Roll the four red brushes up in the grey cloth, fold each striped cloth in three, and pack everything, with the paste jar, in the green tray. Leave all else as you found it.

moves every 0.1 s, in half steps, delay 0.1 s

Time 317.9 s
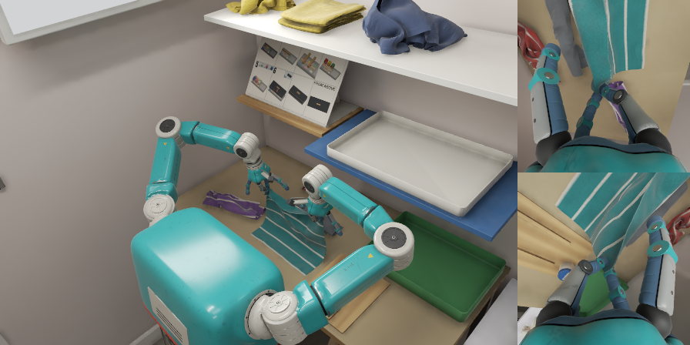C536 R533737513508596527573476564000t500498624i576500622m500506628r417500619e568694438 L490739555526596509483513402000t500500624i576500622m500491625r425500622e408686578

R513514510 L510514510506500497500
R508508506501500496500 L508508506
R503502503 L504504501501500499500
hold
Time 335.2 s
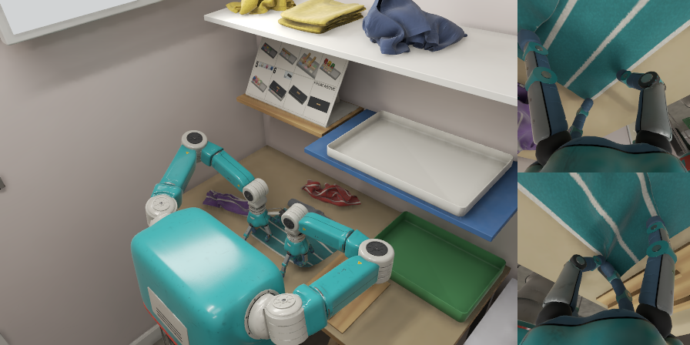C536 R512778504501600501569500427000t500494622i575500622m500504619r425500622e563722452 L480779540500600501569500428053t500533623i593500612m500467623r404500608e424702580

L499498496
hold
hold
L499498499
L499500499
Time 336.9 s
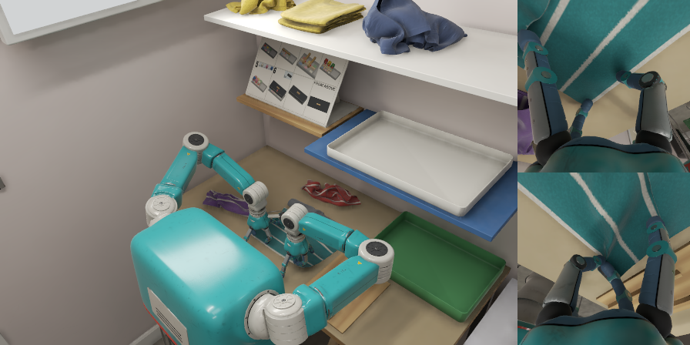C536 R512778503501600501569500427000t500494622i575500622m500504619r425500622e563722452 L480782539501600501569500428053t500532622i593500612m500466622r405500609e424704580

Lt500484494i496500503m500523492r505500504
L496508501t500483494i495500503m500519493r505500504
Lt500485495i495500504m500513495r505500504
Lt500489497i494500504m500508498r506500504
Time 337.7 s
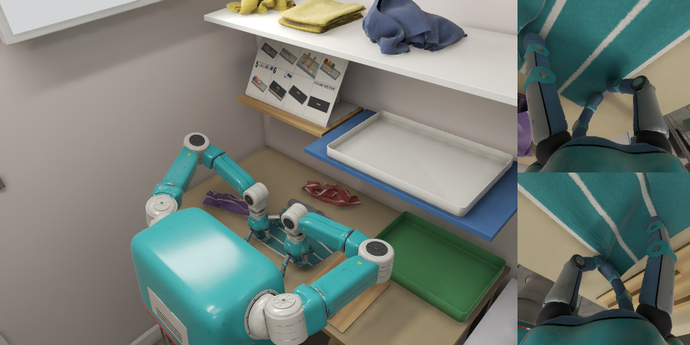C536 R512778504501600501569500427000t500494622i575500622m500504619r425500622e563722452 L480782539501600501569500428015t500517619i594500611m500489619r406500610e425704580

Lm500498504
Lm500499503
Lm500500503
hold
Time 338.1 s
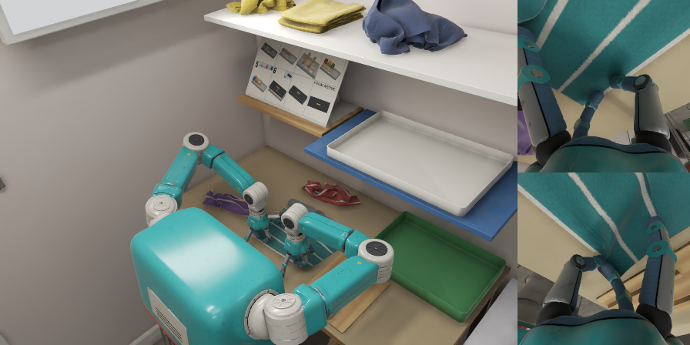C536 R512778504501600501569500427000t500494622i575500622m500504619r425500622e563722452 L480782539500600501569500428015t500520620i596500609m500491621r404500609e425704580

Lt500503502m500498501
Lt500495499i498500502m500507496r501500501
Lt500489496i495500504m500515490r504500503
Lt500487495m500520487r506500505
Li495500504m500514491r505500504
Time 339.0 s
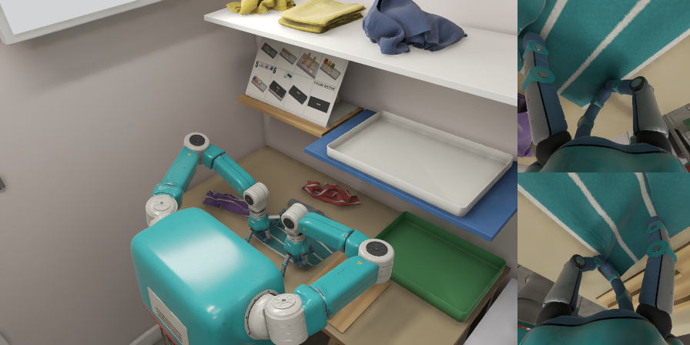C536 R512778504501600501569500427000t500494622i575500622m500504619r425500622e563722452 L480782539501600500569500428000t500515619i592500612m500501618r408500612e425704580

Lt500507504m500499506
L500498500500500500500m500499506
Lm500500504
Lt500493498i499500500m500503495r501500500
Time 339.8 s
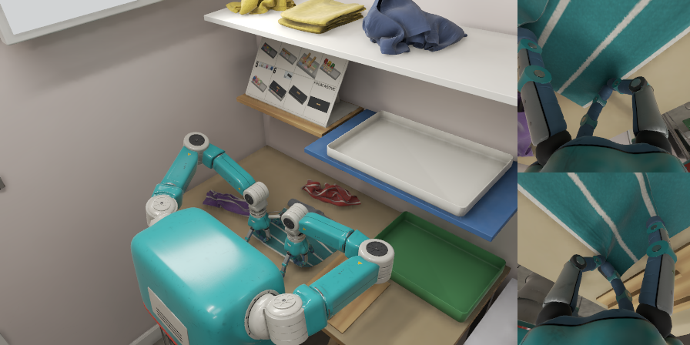C536 R512778504501600501569500427000t500493622i575500622m500504619r425500622e563722452 L481782538501600500569499427000t500515621i593500612m500508617r407500612e425704580

Lt500504501i505500496m500494507r495500496
Lt500498499i505500496m500498502r495500496
Lt500491496i499500500m500509494r500500499
Lt500485493i496500503m500517485r504500503
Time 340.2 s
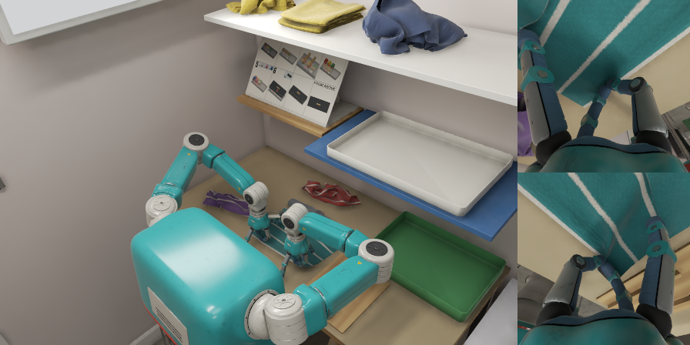C536 R512778504501600501569500427000t500494622i575500622m500504619r425500622e562722452 L480782539501600500569499428000t500516622i594500610m500505621r406500610e425704580

L497500500i495500504m500516486r505500504
L496496501i495500504m500516487r505500504
L496492501t500502501i506500495m500496505r495500495
L497486500t500496498i505500496m500503499r496500496
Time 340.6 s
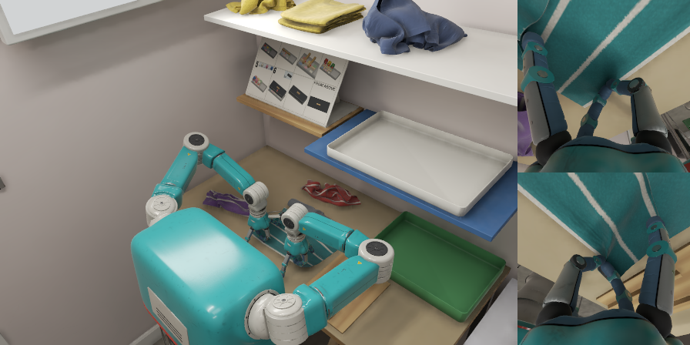C536 R512778504501600501569500427000t500494622i575500622m500504619r425500622e563722452 L480782539501600500569500428000t500514622i589500615m500506620r411500615e424704580

L499486499t500489494i499500500m500514490r501500500
L500490497t500497501i503500497m500497502r496500497
Lt500497501i504500497
Lt500496501m500496503
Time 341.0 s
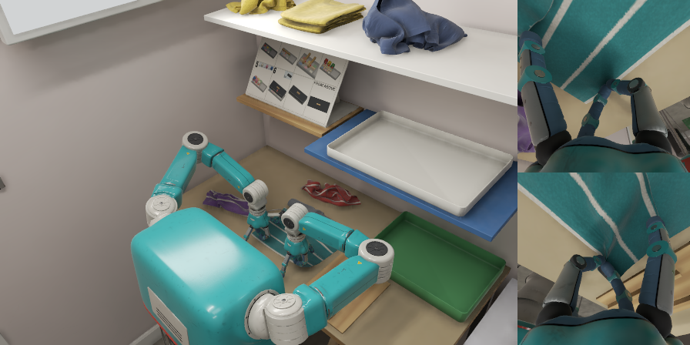C536 R512778504501600501569500427000t500494622i575500622m500504619r425500622e563722452 L480780539501600500569500428000t500514623i593500611m500503623r407500611e424703580

Lt500494500m500495499
Lt500494499
Lt500493499
Lt500494499
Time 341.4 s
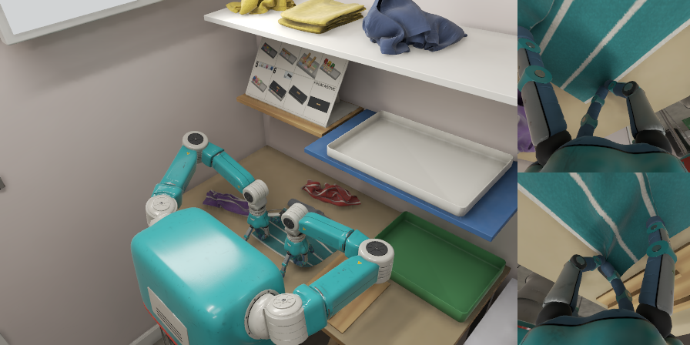C536 R512778504501600501569500427000t500494622i575500622m500504619r425500622e563722452 L480780539501600500569500428000t500509624i597500608m500498624r404500609e424703580

Lt500501500m500495499
L497496500t500510500m500487499
L494492503t500517500m500480499
L494492506499500499500t500519499m500476500
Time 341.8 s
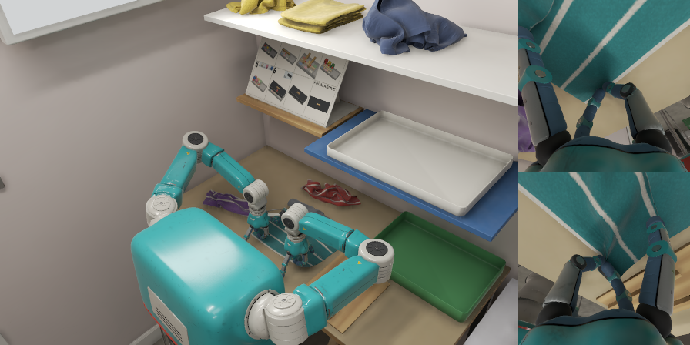C536 R512778504501600501569500427000t500494622i575500622m500504619r425500622e563722452 L480779539501600500569500428010t500512623i596500608m500490623r404500609e423702580

L494492506t500517499
L493494504t500511500m500489500
L493494504
L493494504499500499500
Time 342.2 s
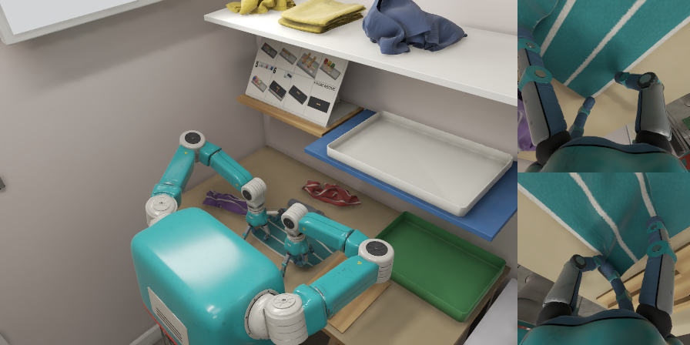C536 R512778504501600501569500427000t500494622i575500622m500504619r425500622e563722452 L479778540501600500569499428049t500531623i596500608m500469623r404500609e421702580

L493496504
L493496504
L494496506
L493496507
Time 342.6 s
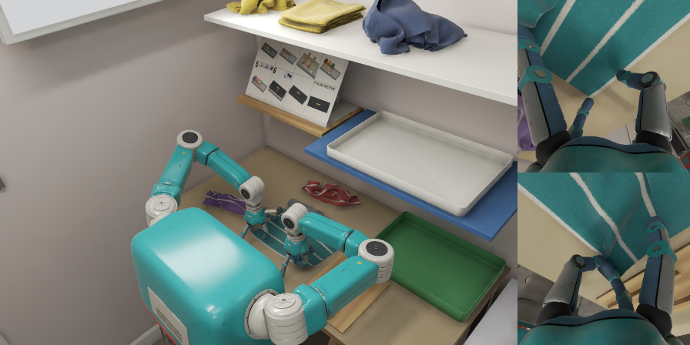C536 R512778504501600501569500427000t500494622i575500622m500504619r425500622e563722452 L477778541502600499569498428051t500532623i596500608m500468623r404500609e419702581

L493496507499500499500
L493498504
L493498504
L491498505
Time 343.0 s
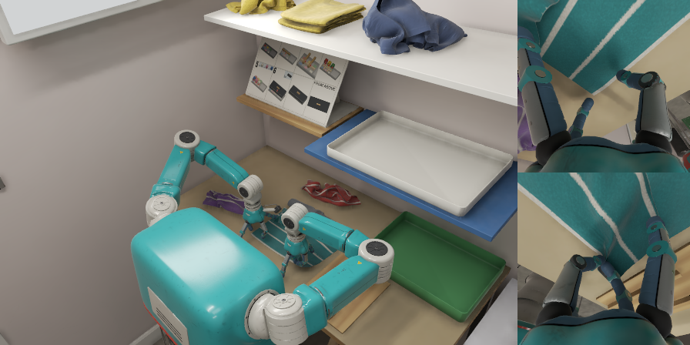C536 R512778504501600501569500427000t500494622i575500622m500504619r425500622e563722452 L476778543502600498569497428051t500532623i596500608m500468623r404500609e416702581

L491498505
L494502503499500499500
L499506501
L500508500
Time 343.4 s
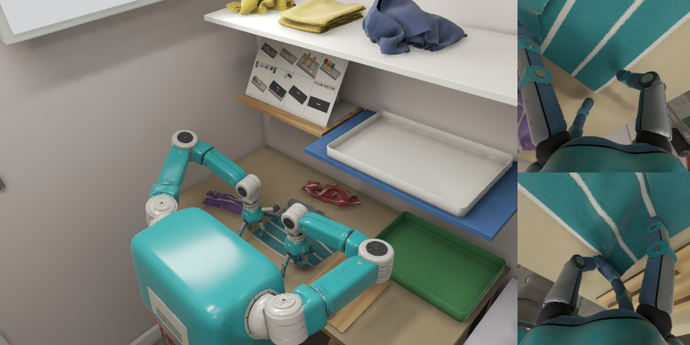C536 R512778504501600501569500427000t500494622i575500622m500504619r425500622e563722452 L475778544503600498569496428051t500532623i596500608m500468623r404500609e414702582

L500510497
L500512497
L499512499
L497508500
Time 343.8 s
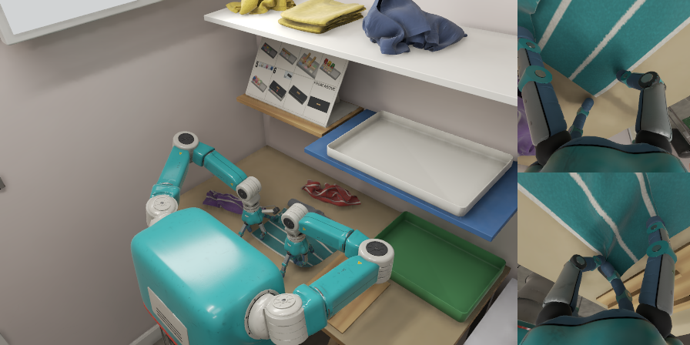C536 R512778504501600501569500427000t500494622i575500622m500504619r425500622e563722452 L475781544503600498569496427051t500532623i596500608m500468623r404500609e415704582

L499506499
Lm500499501
Lm500499502
hold
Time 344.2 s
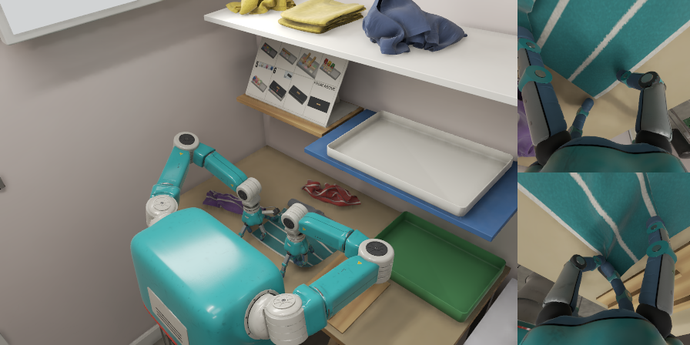C536 R512778504501600501569500427000t500494622i575500622m500504619r425500622e563722452 L475782544503600498569497427051t500532623i596500608m500468622r404500609e415704582

hold
Lt500492500m500505501
L500506497t500488500m500510501
L501506496t500488500m500511501
L503506494t500494499m500512500
L504508493t500497499m500505499
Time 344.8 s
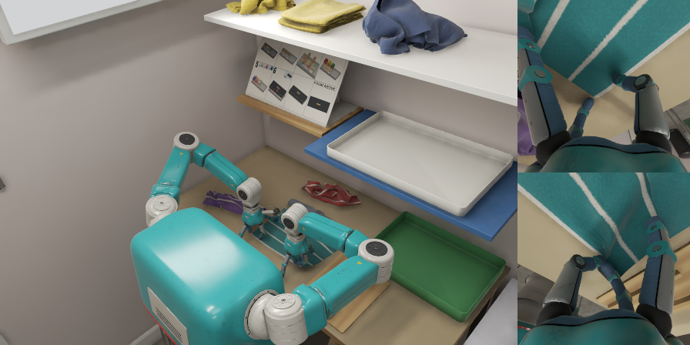C536 R512778504501600501569500427000t500494622i575500622m500504619r425500622e563722452 L475781544502600499569498428039t500521623i596500608m500469624r404500609e416704582

L504508493t500493497i498500501m500514496r502500502
L504508493t500487494i496500504m500524491r505500504
L504508493t500485492i495500504m500530488
L503502494t500489494i495500504r505500504
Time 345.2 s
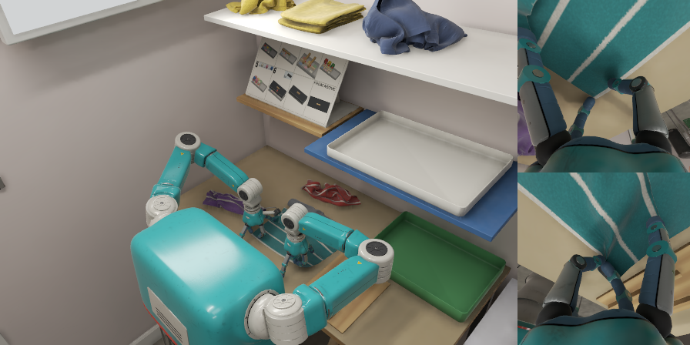C536 R512778504501600501569500427000t500494622i575500622m500504619r425500622e563722452 L476782543502600498569497428016t500512619i594500611m500483619r407500611e417705582

L501496496t500493497i495500504m500511495r505500504
Lt500496500i495500504m500504500r506500504
Lt500498501i494500504m500502501r506500504
Lt500499501i494500504m500499502r506500504
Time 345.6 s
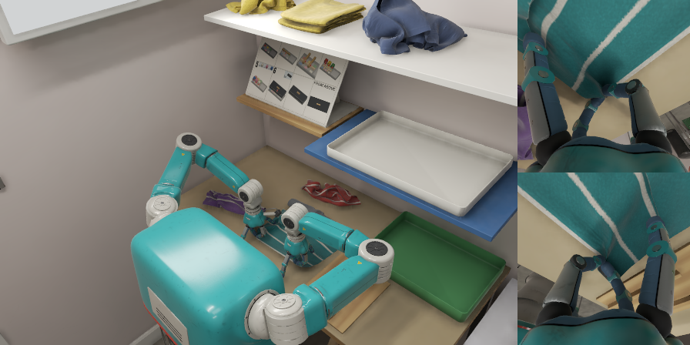C536 R512778504501600501569500427000t500494622i575500622m500504619r425500622e563722452 L477782542503600498569496428000t500506618i588500615m500493616r413500616e417705582

Lt500499502i495500503m500498503r506500503
Lt500499502i495500503m500497503r506500503
Lt500500502i498500501m500497503r503500501
Lt500501502i500500499m500497503r498500499
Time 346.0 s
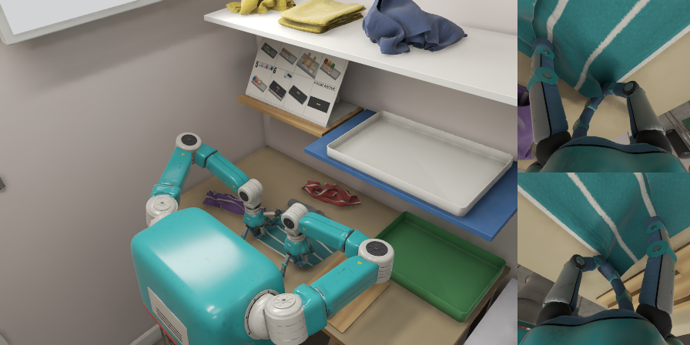C536 R512778504501600501569500427000t500494622i575500622m500504619r425500622e563722452 L477782542503600498569496428002t500505620i582500619m500490619r420500620e417705582

Lt500502502i503500498m500497502r494500497
Li506500496r492500496
Li507500496m500497501r493500495
Lt500503502i506500496r494500496
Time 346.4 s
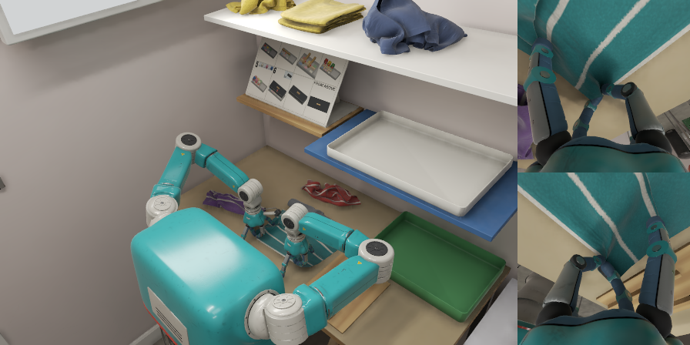C536 R512778504501600501569500427000t500494622i575500622m500504619r425500622e563722452 L477782542503600498569496428004t500505621i585500617m500488621r414500616e417704582

Li505500496m500497502r495500496
Li504500497r496500497
Lm500499501r497500498
L500500500501500501500t500498499i501500499m500506498r499500499
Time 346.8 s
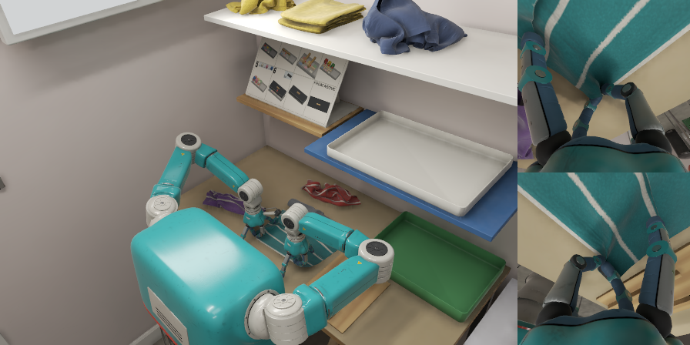C536 R512778504501600501569500427000t500494622i575500622m500504619r425500622e563722452 L476782542503600498569496428004t500505621i592500612m500488621r408500612e417704582

L501496499t500492496i496500503m500513493r503500502
L501494499501500501500t500488492i495500504m500519488r505500504
L501492499501500501500t500488492i495500504r505500504
L501490499503500503500i494500504m500517489r506500504
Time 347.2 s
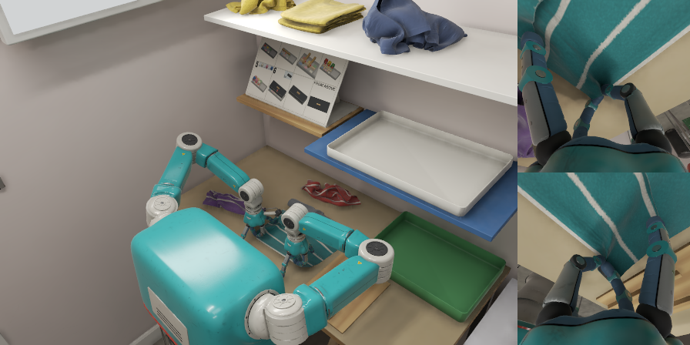C536 R512778504501600501569500427000t500494622i575500622m500504619r425500622e563722452 L477781542502600498569497427000t500503620i589500614m500491620r410500614e418704581

L501490499i494500504r506500504
L500488497503500500500i494500503r505500503
L500486497503500500500i495500503r505500503
L503486497i496500502
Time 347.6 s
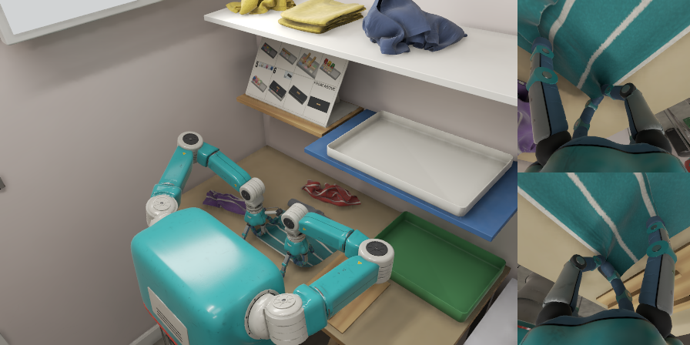C536 R512778504501600501569500427000t500494622i575500622m500504619r425500622e563722452 L477780542501600500569500427000t500503620i582500619m500491620r417500618e419703581

L504488499i495500502r504500502
L501492499
L499494499i496500502
Li498500501r502500501
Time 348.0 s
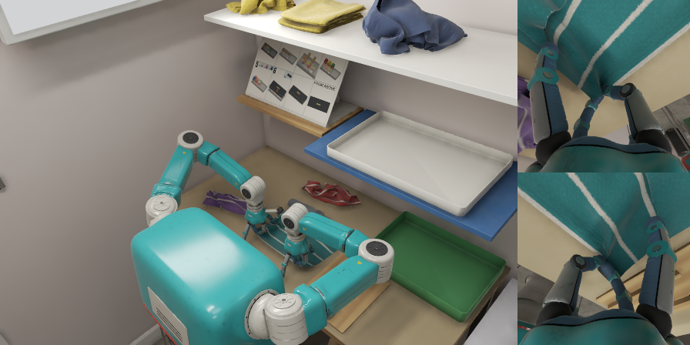C536 R512778504501600501569500427000t500494622i575500622m500504619r425500622e563722452 L478778542501600501569500428000t500503620i577500621m500491620r421500620e420702581

Lr502500501
Lr502500501
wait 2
R503490503 L501490501r501500500
R507482507 L507482504
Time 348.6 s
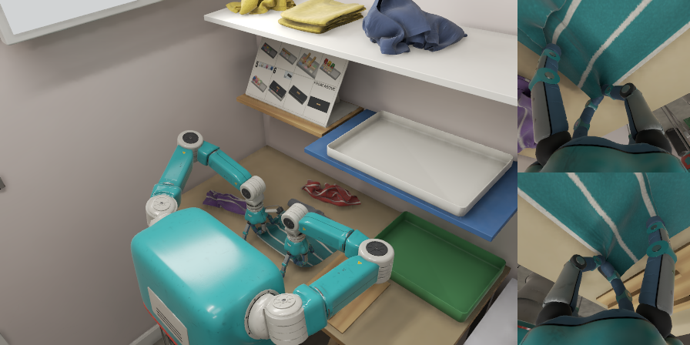C536 R512778504501600501569500427000t500494622i575500622m500504619r425500622e563722452 L478777542501600501569500428000t500503620i575500622m500491620r423500622e420702581

R511472512 L513472507r501500500
R514466514 L515464510
R517464517 L517462514e503478494
R518466516 L517466514
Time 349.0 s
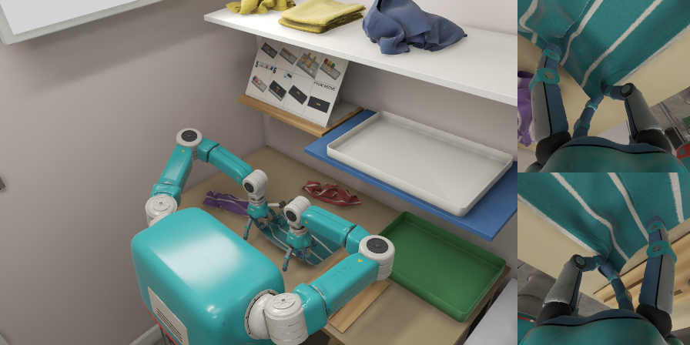C536 R515771507500600501569500427000t500494622i575500622m500504619r425500622e563718453 L481771545501600501569500427000t500503620i575500622m500491620r424500622e420698580

R519468517 L519468517
R521470519 L521470519
R524472522 L524474522
R525476523 L525478523
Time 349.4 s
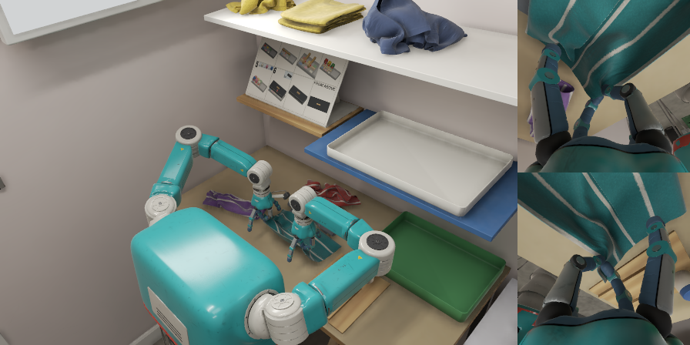C536 R520765512501600501569500427000t500494622i575500622m500504619r425500622e562715453 L486765549501600501569500428000t500503620i575500622m500491620r425500622e421696579

R525482526 L526482525
R526486527 L528484526
R528490526501500499500 L528490526501500499500
R529494525503500497500 L528496526
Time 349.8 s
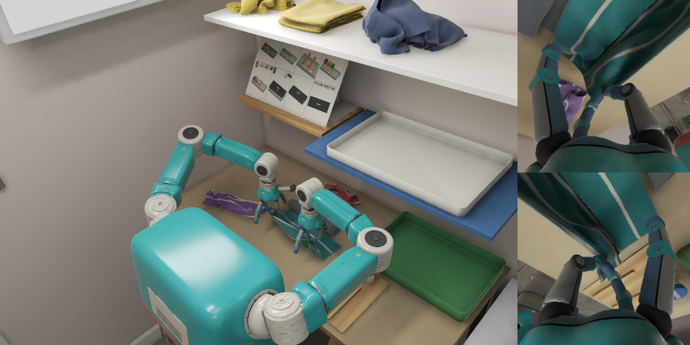C536 R526762518501600501569500428000t500494622i575500622m500504619r425500622e561713454 L492762555501600501569500428000t500503620i575500622m500491620r425500622e424696579

R529500527504500496500 L528502526503500497500
R529504527 L528504526504500496500
R526510525503500497500 L528510526504500496500
R525514523504500496500 L526514525
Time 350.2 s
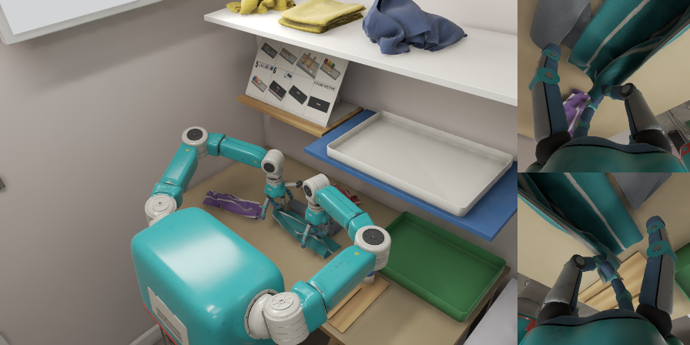C536 R533764524503600503569500427000t500494622i575500622m500504619r425500622e560713456 L499763561503600503569500428000t500503620i575500622m500491620r425500622e427698578

R525518523504500496500 L525518523504500496500
R524520522504500496500 L522520520
R519522517504500496500 L518520519504500496500e511508497
R514520514 L514520514
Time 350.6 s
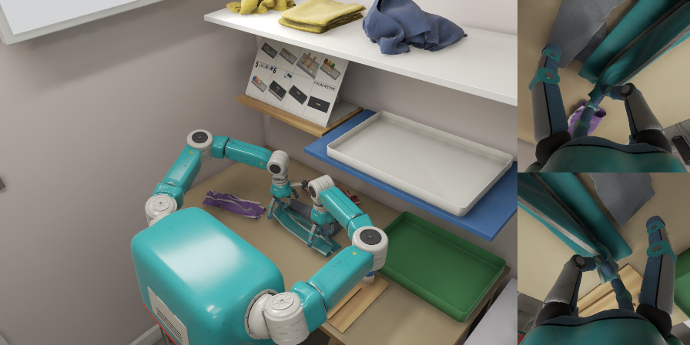C536 R538769529505600506569500428000t500494622i575500622m500504619r425500622e559716457 L504768566505600506569500428000t500503620i575500622m500491620r425500622e431701578

R510516510503500497500 L510514510503500497500
R506510506 L506510506
R503504503 L504504501500500497500
hold
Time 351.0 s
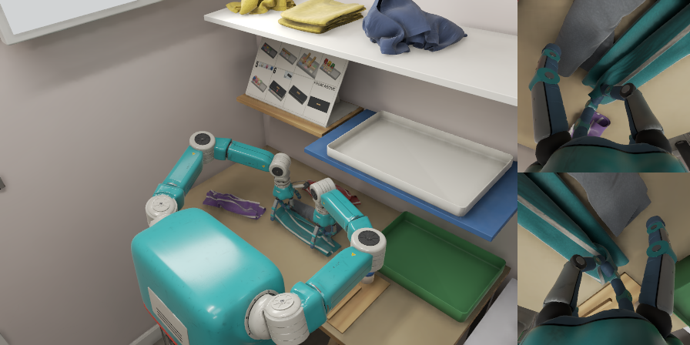C536 R540772531507600507569501428000t500494622i575500622m500504619r425500622e558717458 L506771568507600507569500427000t500503620i575500622m500491620r425500622e432702578

hold
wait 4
R500496497t500511492i502500499m500488492r498500499 L497496500t500491494i502500499m500515491r499500500
R500494497t500498498i509500495m500502499r491500495 L497494500t500504499i509500495m500502497r491500496
Rt500482501i516500490m500520504r485500492 L499494501t500520502i515500492m500485502r488500494
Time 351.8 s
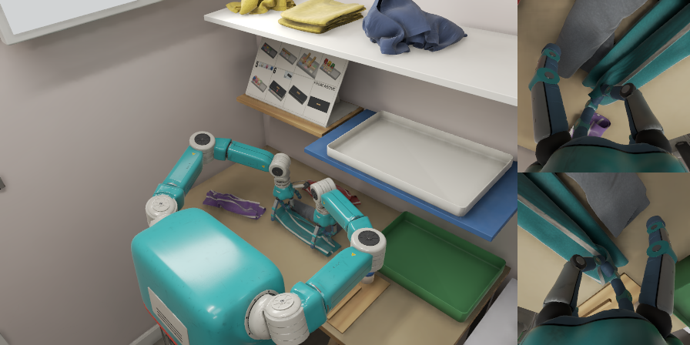C536 R540771531507600507569501428000t500493621i578500621m500504618r423500621e558717458 L506771568507600506569500427000t500504620i578500621m500491620r422500621e431702578

R499494499t500477502i513500492m500528505r484500490 L499494501t500524503i514500492m500477503r486500491
R499494499t500479502i511500492m500526504r488500491 L499494501t500523503i511500492m500478504
R499492499i508500494m500515502r495500496 L497492500i506500495m500487502r495500496
R495486491501498496500t500496500i506500495m500506500r495500495 L494486500501500499500r495500496
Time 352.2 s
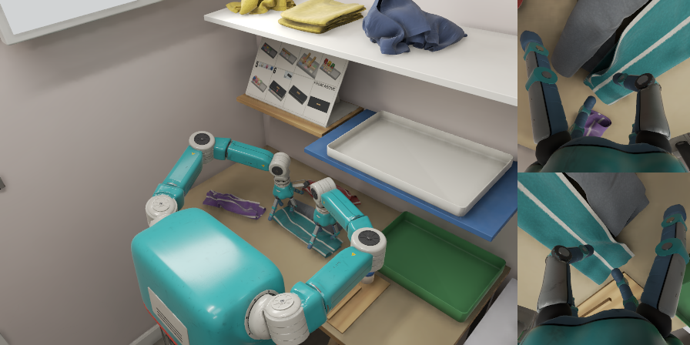C536 R540771531507600507569501428048t500469623i592500611m500530623r409500613e558717458 L506770568507600506569500427047t500530623i592500613m500470623r411500614e431702578

R489478483506496492500 L492478500503504497500t500501500i505500496r496500497
R486472471510492490500r497500497 L487470498507508496500r497500497
R482470464510486493500r498500498 L484466498509512495500i503500497r497500497
R482472459510482496500r498500498 L486470505507516496500i502500498r497500497
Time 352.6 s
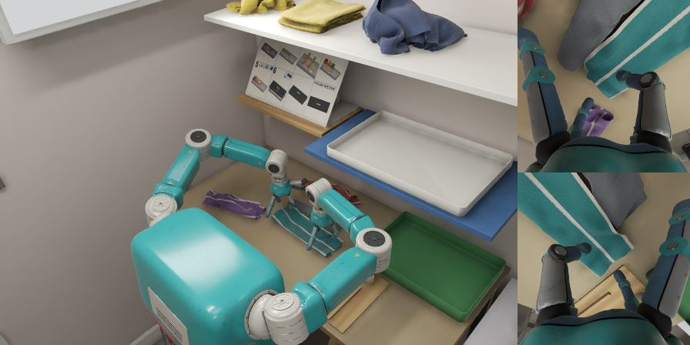C536 R538766525512598514574501432050t500468623i596500609m500532623r408500612e563714453 L503765569511599510565501424050t500532623i595500610m500468623r408500613e427698578

R484474454508480500500r498500498 L487478507507522499500i502500498r497500497
R485478453508478503500r498500498 L490482507507524499500
R487478454508478503500r498500498 L491484505509524497500
R487476454507478502500 L490484507509522497500i503500497
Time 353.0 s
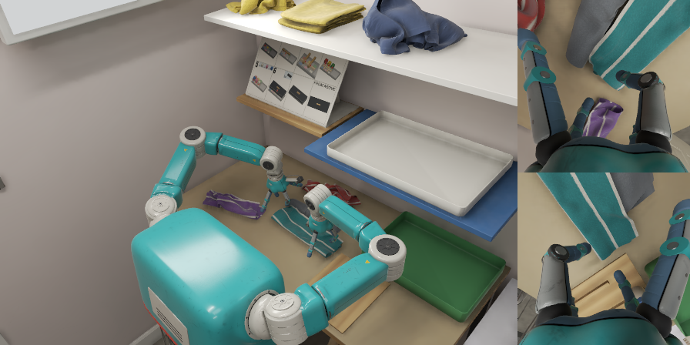C536 R535761516508597522583506445050t500468623i596500608m500532623r410500613e569712443 L501761571514598514551505414050t500532623i594500611m500468623r409500613e423697579

R485476456507478502500 L489484505507522499500
R488478459507480502500r496500497 L490484504507520499500i503500497
R488482464506482503500 L491486505506518500500
R491486473504486501500 L493488504504514499500
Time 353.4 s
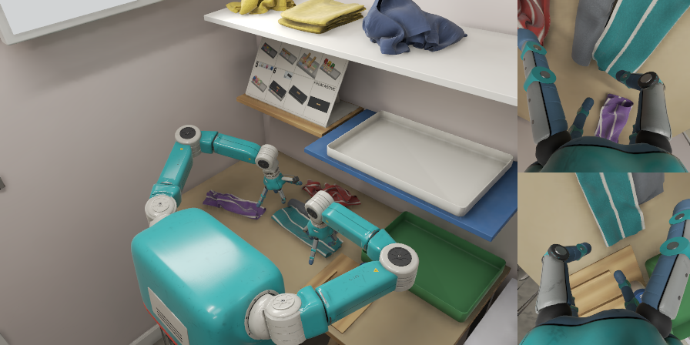C536 R532757507503596529591509459050t500468623i596500608m500532623r408500613e573711434 L499758572517597517537509408050t500532623i594500611m500468623r409500613e420695579

R493490481503492500500r497500497 L494492503503510500500
R496492490r497500497
Rr497500497
hold
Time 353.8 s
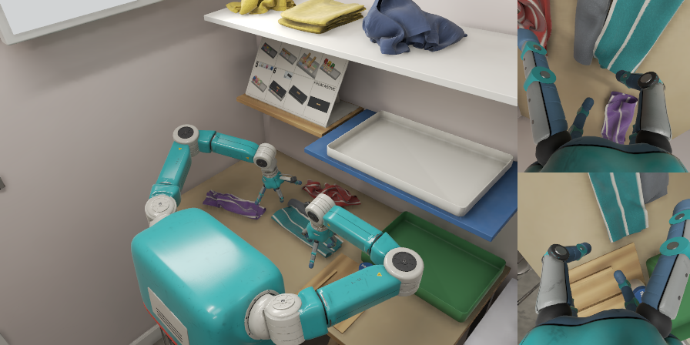C536 R531756505502595530592510462050t500468623i596500608m500532623r407500612e574710432 L499758572518597517533510406050t500532623i594500611m500468623r409500613e419695579

hold
R499498499500498500500 L498496507503508500500t500498499i502500498m500502499r495500495
L497498517504518501500t500494498i501500499m500509497r496500496
R500498500500500500500 L495500527507526502500t500497500i502500498m500503500r495500495e490496501
L495500532508530503500t500497499m500505499r496500496
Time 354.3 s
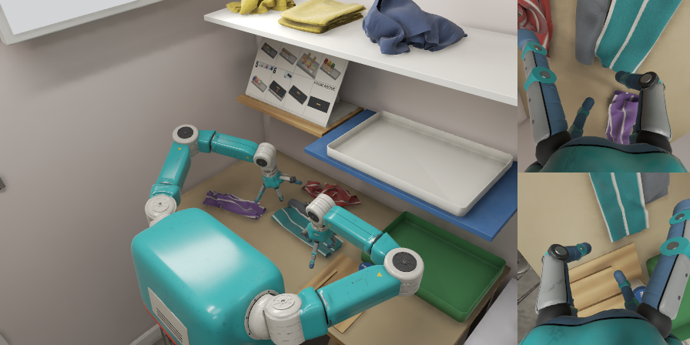C536 R531756505502595530592510463050t500468623i596500608m500532623r407500611e574710432 L499758575518597517524513404042t500528622i593500611m500473622r409500613e417695580

L495498535510532504500t500491497i501500499m500513496r498500498
L494500537510534504500t500499500i503500497m500502500r496500496
R499496499 L495498535510534504500t500494499i502500499m500508498r497500498
L495498535510534504500t500504502m500493503r495500495
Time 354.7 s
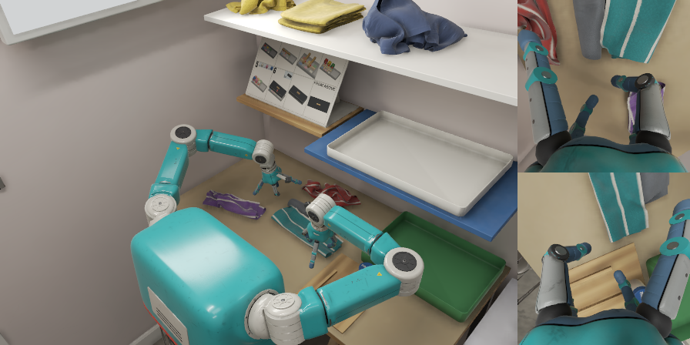C536 R531756505502595530592510463050t500468623i596500608m500532623r407500611e574710432 L498758583520596520499520402031t500523621i592500612m500479621r409500613e415695580

L495498535510534504500i503500497r495500495
L495500535510534504500i503500497r497500497
L495500535510534504500t500502501
L497498534510534504500
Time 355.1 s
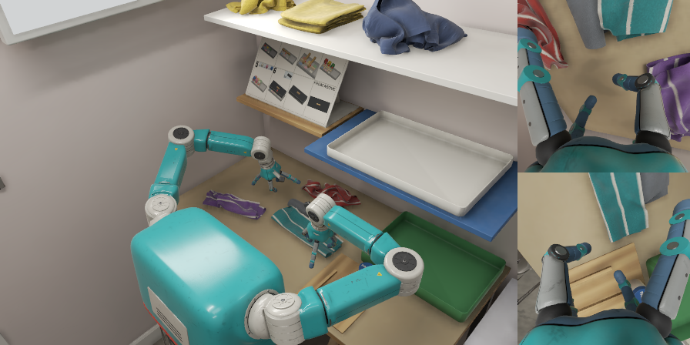C536 R531756505502595530592510463050t500468623i596500608m500532623r407500611e574710432 L497759591522595521473527407039t500526623i595500609m500474623r404500609e412697581

L501500530508534503500
L505502528508534503500
L508502526510534504500
L511504526510536504500
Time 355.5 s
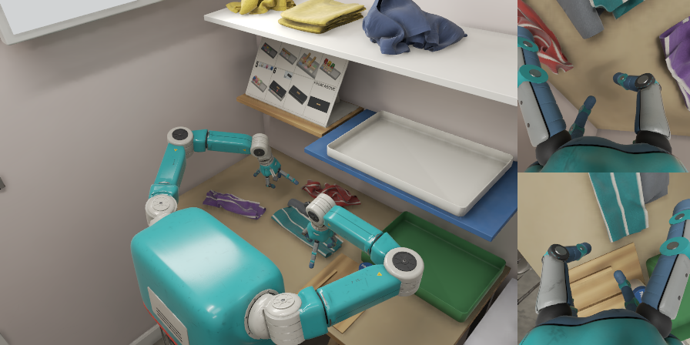C536 R531756505502595530592510463050t500468623i596500608m500532623r407500611e574710432 L497760598524595522450531419040t500527623i596500608m500473623r404500608e412698581

L512504524508536503500
L511504523508534503500
L511504523510534504500
L512504524510534504500
